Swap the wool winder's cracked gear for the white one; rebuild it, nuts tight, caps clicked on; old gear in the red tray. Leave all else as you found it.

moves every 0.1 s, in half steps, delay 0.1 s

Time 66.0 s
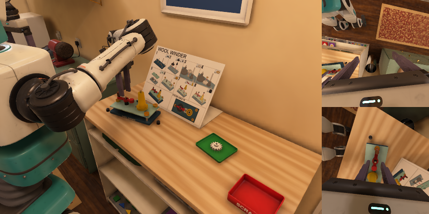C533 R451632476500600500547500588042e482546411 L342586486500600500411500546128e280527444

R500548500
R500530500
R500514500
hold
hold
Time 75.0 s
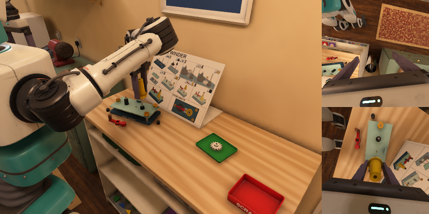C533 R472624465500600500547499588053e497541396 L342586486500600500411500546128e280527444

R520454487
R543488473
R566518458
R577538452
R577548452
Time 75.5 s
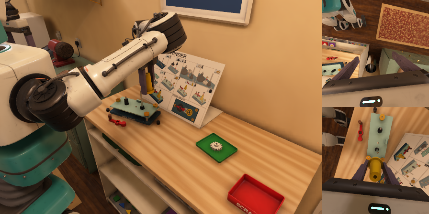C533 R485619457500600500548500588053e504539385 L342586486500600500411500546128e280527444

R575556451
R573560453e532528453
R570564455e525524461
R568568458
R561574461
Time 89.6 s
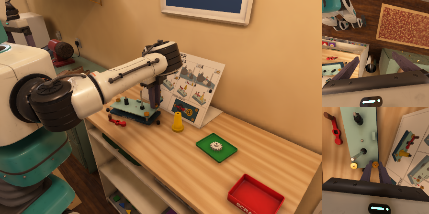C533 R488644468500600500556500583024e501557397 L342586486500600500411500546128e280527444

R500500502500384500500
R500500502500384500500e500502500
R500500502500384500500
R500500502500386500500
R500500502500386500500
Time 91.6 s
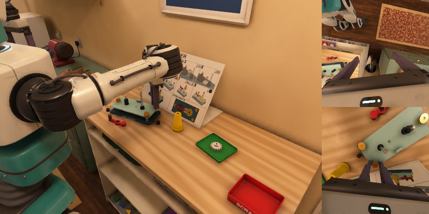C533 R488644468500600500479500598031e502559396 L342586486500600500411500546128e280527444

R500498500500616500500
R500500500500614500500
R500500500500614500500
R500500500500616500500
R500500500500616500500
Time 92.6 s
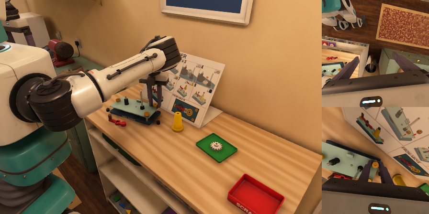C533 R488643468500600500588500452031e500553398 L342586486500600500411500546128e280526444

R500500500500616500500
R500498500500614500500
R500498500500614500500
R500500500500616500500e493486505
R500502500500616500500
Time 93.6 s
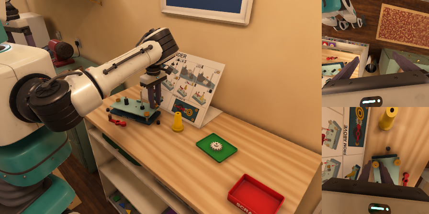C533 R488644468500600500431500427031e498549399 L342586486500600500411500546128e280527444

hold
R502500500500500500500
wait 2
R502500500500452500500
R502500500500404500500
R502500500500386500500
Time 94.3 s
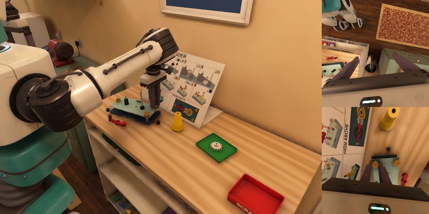C533 R488644468500600500451500413023e498550398 L342586486500600500411500546128e280527444

R502500500500384500500e502506498
R502500502500384500500
R500500502500384500500
R500500502502384500500
R500500502502386500500
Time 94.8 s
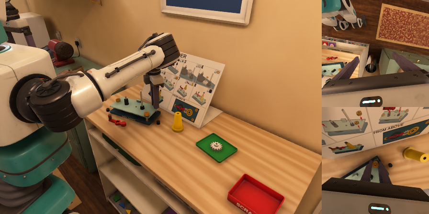C533 R488643468500600500545500411022e499552398 L342586486500600500411500546128e280527444

R500500500500386500500
R500500500502384500500
R500500500502384500500
R500500500500384500500e502506498
R500500500500384500500
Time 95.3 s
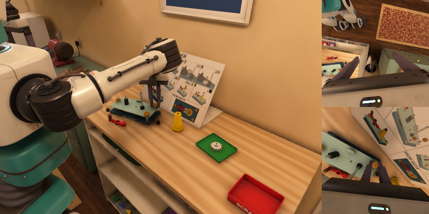C533 R488643468500600500600500499022e501555397 L342586486500600500411500546128e280527444

R500500500500384500500
R500500500500386500500
R500500500500386500500
R500500500500384500500e500502502
R500500500500384500500
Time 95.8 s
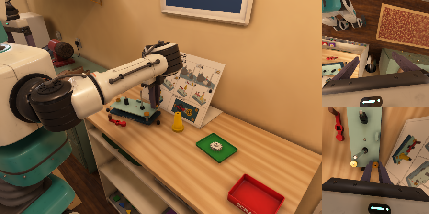C533 R488643468500600500547500588022e501558396 L342586486500600500411500546128e280527444

R502500502500384500500
R502500502500384500500
R502500502500384500500
R502500502500386500500
R502500502500386500500
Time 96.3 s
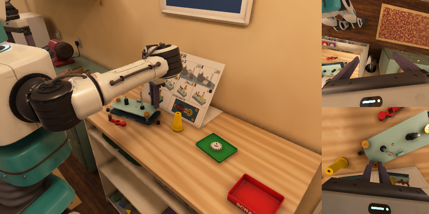C533 R488643468500600500435500576022e502560396 L342586486500600500411500546128e280526444

R500500502500392500510e498498502
R500500502500432500509
hold
hold
R500500502502500500500
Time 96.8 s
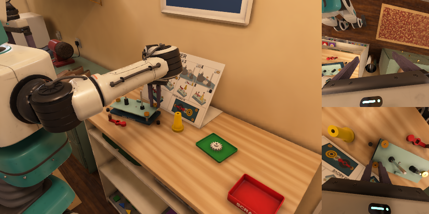C533 R488643468500600500403500523031e501560396 L342586486500600500411500546128e280527443

R500500500
R500500500500508500500
R500500500500548500500
R500500500500592500500
R500498500500612500500
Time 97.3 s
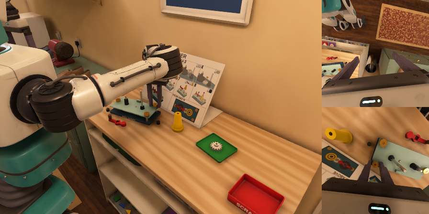C533 R488643468500600500407500538031e502560396 L342586486500600500411500546128e280527443

R500500500500614500500
R500500500500616500500
R500500500500616500500e498488502
R500500500500616500500
R500500500500616500500
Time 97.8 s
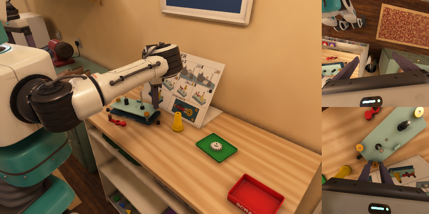C533 R488643468500600500500500600031e501557396 L342586486500600500411500546128e280526444

R500502498500614502500
R500500500500614500500
R500500500500616500500
R500498502500616500500e496486501
R500500500500616500500
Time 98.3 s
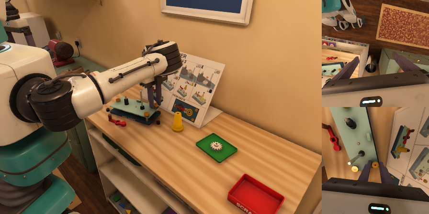C533 R488643468500600500589500546031e500556397 L342586486500600500411500546128e280527444

R500500500500614500500
R500500500500614500500
R500498500500616500500
R500500500500616500500
R500500500500614500500e493482505
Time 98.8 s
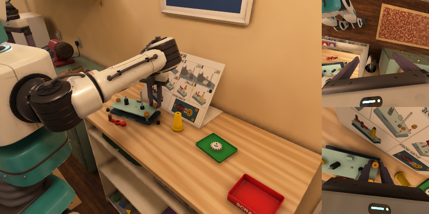C533 R488643468500600500582500442031e500554397 L342586486500600500411500546128e280527444

R500500500500614500500
R500500500500616500500
R498502498498616500500
R500500500500616500500
R500498502500616500500
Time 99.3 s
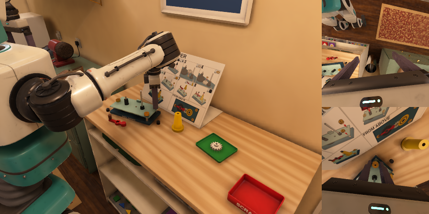C533 R488643468500600500487500401031e498550398 L342586486500600500411500546128e280527444

R500500500500606500469
R500500500500566500500
R500500500500524500500
hold
hold
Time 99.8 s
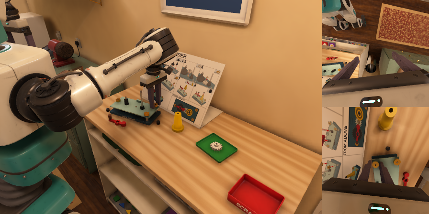C533 R488643468500600500431500428031e498548399 L342586486500600500411500546128e280527444

hold
hold
hold
R502500500500452500500
R502500500500402500500
R502500500500386500500
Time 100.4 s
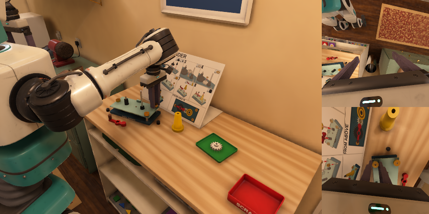C533 R488643468500600500442500418023e498549398 L342586486500600500411500546128e280527444

R502500500500384500500
R502500502500384500500e502508498
R502500502500384500500
R502500502500384500500
R502500502500384500500
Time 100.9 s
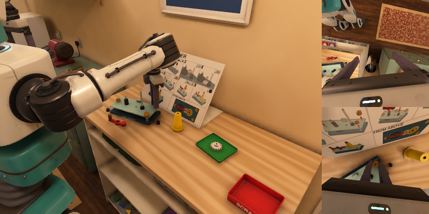C533 R488643468500600500555500416023e499553398 L342586486500600500411500546128e280527444

R502500502502384500500
R502500502502384500500
R502500502502384500500e502504498
R500500502502384500500
R500500502500384500500
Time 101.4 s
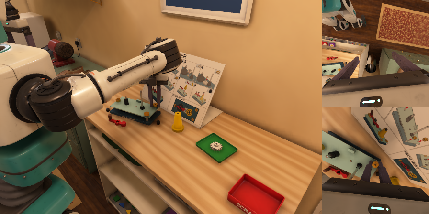C533 R488643468500600500600500510023e500555397 L342586486500600500411500546128e280527444

R500500502500384500500
R500500502502384500500
R500500502500384500500
R500500502500386500500
R500500502500386500500e500500500
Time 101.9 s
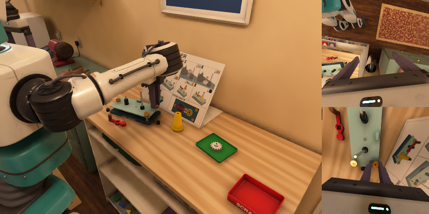C533 R488643468500600500537500593023e501558396 L342586486500600500411500546128e280527444

R500500502500384500500
R498500502500384502500
R498500502500384502500
R498500502500384500500
R500500500500384500500
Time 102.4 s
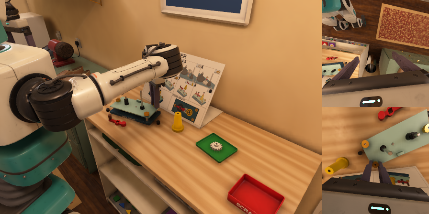C533 R488643468500600500444500583023e501559396 L342586486500600500411500546128e280526444

R500500500500392500510
R500500500500434500508
R500500500500476500500
hold
R498500500500508500500
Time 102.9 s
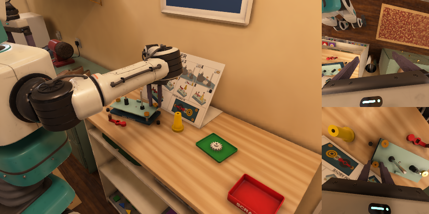C533 R488643468500600500403500523033e502561396 L342586486500600500411500546128e280527444

R500500500500550500500e497492504
R500500500500592500500
R500500500500612500500
R500500500500616500500
R500500500500616500500
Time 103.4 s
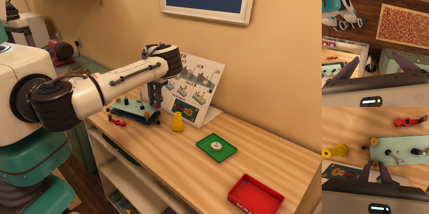C533 R488643468500600500439500579031e501559396 L342586486500600500411500546128e280527444

R500500500500616500500e498490502
R500500500500614500500
R500498500502614500500
R500500500500616500500
R500500500500616500500
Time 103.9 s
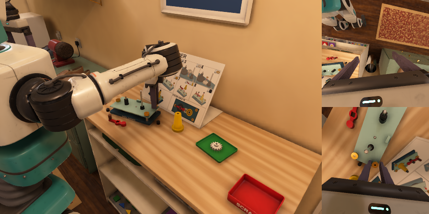C533 R488643468500600500532500595031e501557396 L342586486500600500411500546128e280527444

R500500500500616500500e498488500
R500500500500616500500
R500500500500614500500
R500500500500614500500
R500500500500616500500
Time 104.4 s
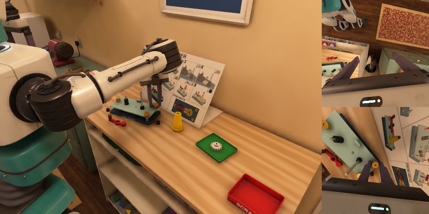C533 R488643468500600500600500504031e500555397 L342586486500600500411500546128e280526444

R500500500500616500500e496486501
R500500500500614500500
R500500500500614500500
R500500500500616500500
R500500500500616500500
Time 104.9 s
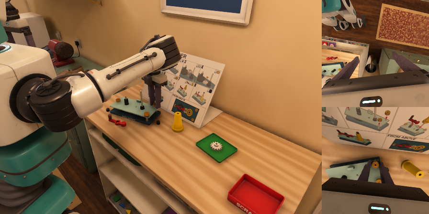C533 R488643468500600500550500413031e499552397 L342586486500600500411500546128e280527444

R500500500500614500500
R500500500498614500500e489482508
R500500500498616500500
R500498500500608500469
R500500498500568500500
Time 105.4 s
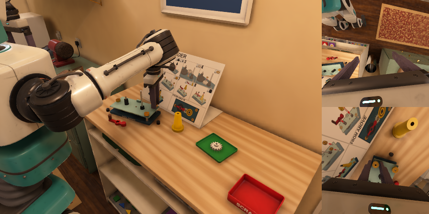C533 R488643468500600500456500410031e498549399 L342586486500600500411500546128e280527444

hold
hold
R500500502500500500500
hold
hold
hold
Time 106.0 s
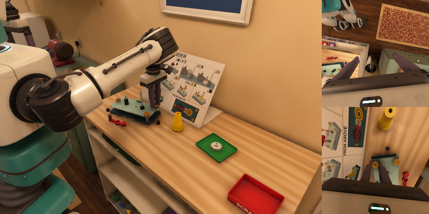C533 R488643468500600500431500428023e497548399 L342586486500600500411500546128e280527444

R500500502500454500500
R500500502500406500500
R500500502500390500500
R500500502500388500500
R500500502500388500500
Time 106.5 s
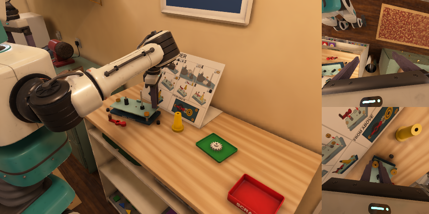C533 R488643468500600500489500401023e498550398 L342586486500600500411500546128e280527444

R500500502500388500500
R500500502500388500500
R500500502500388500500
R500500502500388500500e502506498
R500500502500388500500
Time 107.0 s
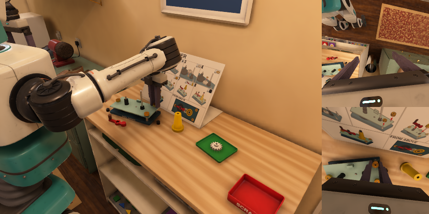C533 R488643468500600500586500449023e500554397 L342586486500600500411500546128e280527444

R500500502500388500500
R500500502500388500500
R500500502500388500500
R500500502500388500500
R500500502500388500500e500502500
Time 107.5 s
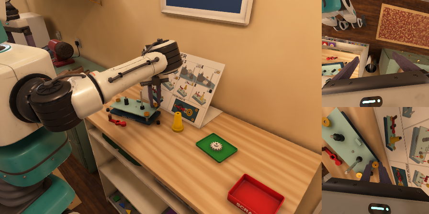C533 R488643468500600500592500539023e501556397 L342586486500600500411500546128e280527444

R500500502500388500500
R500500502500388500500
R500500502500388500500
R500500502500388500500
R500500502500388500500
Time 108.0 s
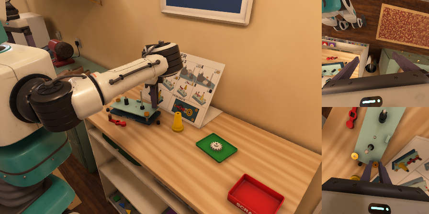C533 R488643468500600500502500600023e501558396 L342586486500600500411500546128e280527444

R500500502500388500500
R500500502500388500500e500504500
R500500502500388500500
R500500500500388500500
R500500500500390500500
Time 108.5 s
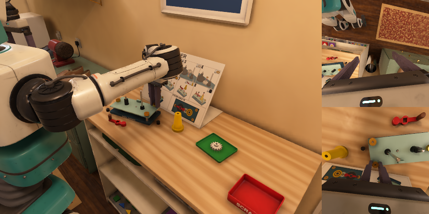C533 R488643468500600500414500551023e502560396 L342586486500600500411500546128e280527444

R500500500500398500500
R500498500500436500500
R500496500
R500496500500496498500
hold
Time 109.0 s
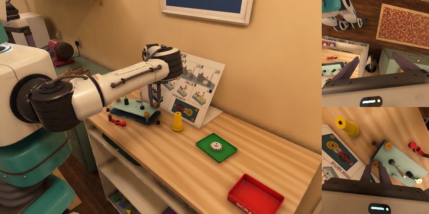C533 R488642468500600500400500505023e502561396 L342586486500600500411500546128e280527444

hold
hold
R500500500
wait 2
R500488500e500488498
R502474498500506500500e500480500
R509468493500532500500
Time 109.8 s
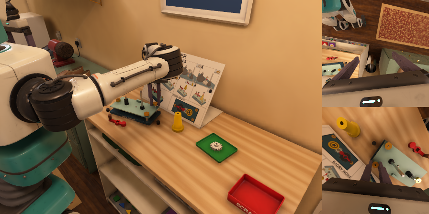C533 R488640468500600500400500505023e502560396 L342586486500600500411500546128e280527444

R518472487500564502500
R527486482500586502500
R532502481500598500500
R532518481500602500500
R532528481500602500500e513504480
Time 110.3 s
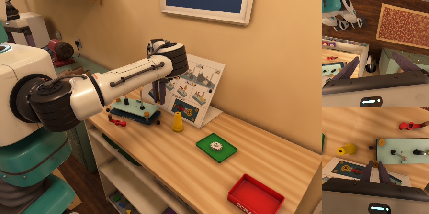C533 R495638464500600500434500576023e506557390 L342586486500600500411500546128e280527444

R532544479500600500500e510506487
R527556482500592500500e508516491
R520562487500562500500e505528497
R509558493500530500500
R502544498
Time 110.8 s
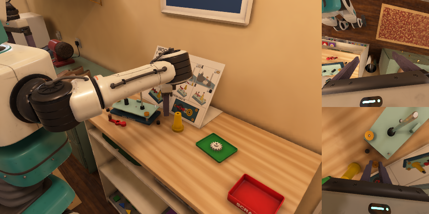C533 R501651459500600500495500600023e507560388 L342586486500600500411500546128e280527444

R500526500500502500512
R500512500
hold
hold
hold
hold
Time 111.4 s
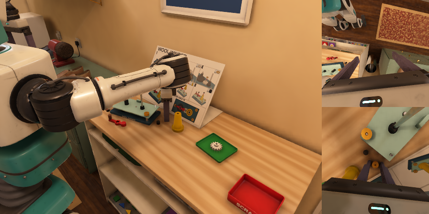C533 R501656459500600500497500600035e507564389 L342586486500600500411500546128e280527444

R500486500
R500472500500506500500
R494460499500532500500
R487454494500562500500
R481456493500584500500
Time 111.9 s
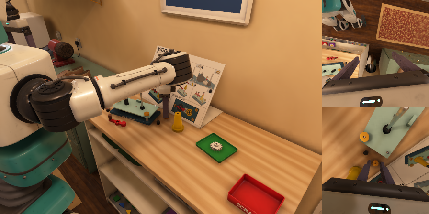C533 R500648459500600500521500598035e508560387 L342586486500600500411500546128e280527444

R481466493500596500500
R481476491500602500500e500476498
R481478491500602500500
R479480492500602500500
R479482492500602500500
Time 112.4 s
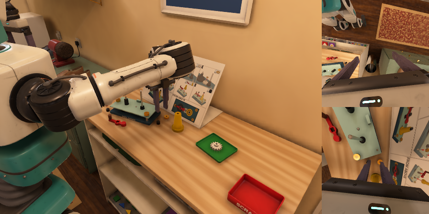C533 R494640457500600500591500541035e508553385 L342586486500600500411500546128e280527444

R479482492500602500500
R479484491500602502500e496476499
R479484491500602502500e496476499
R479484492500602500500
R481486493500602500500
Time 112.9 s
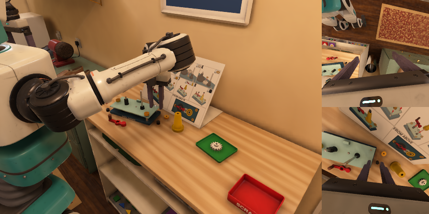C533 R489636455500600500590500456035e508549385 L342586486500600500411500546128e280527444

R479488492500602500500
R479490492500602500500
R479490491500602502500e494478501
R479490491500602502500
R481492491498602500500
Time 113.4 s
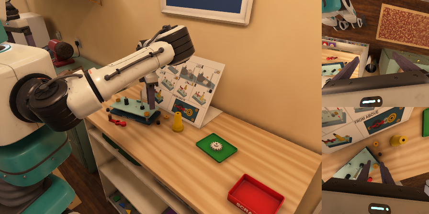C533 R483633452500600501506501400035e507543384 L342586486500600500411500546128e280526444

R479496492498602500500
R481500493500598500500
R485506493500578500500
R491510494500554500500
R494506499500528500500
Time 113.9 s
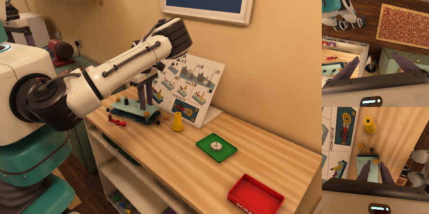C533 R479633450500600500437500423035e505540385 L342586486500600500411500546128e280526444

hold
R500500500
hold
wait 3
R500510500
R500524500e497504506
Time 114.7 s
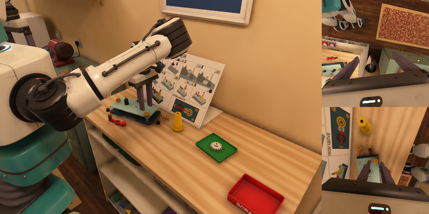C533 R478635450500600500431500428035e505540386 L342586486500600500411500546128e280526444

R500536500
R500542500
R500536500
R500522500
R500510500
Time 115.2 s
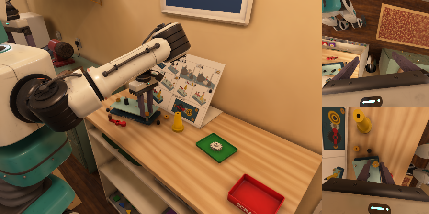C533 R478643450500600500431500428035e504543388 L342586486500600500411500546128e280527444

hold
hold
R500500500500500502464
hold
R500500500500500500500
hold
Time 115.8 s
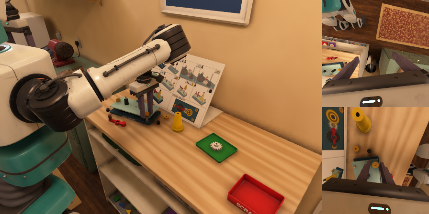C533 R478644450500600500431500428035e505544388 L342586486500600500411500546128e280527444

hold
hold
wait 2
R500500500500452500500
R500500500500402500500
R500500500500386500500
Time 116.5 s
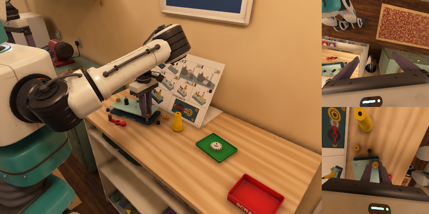C533 R478644450500600500451500413023e505546388 L342586486500600500411500546128e280527444

R500500500500386500500
R500500500500384500500e505506495
R500500500500384500500
R500500500500384500500
R500500500500384500500
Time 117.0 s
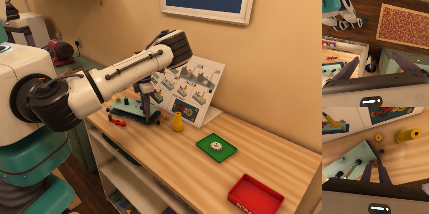C533 R478644450500600500555500416023e507549387 L342586486500600500411500546128e280527444

R500500500500384500500
R500500500500386500500e502506498
R500500500500386500500
R500500500500384500500
R500500500500384500500
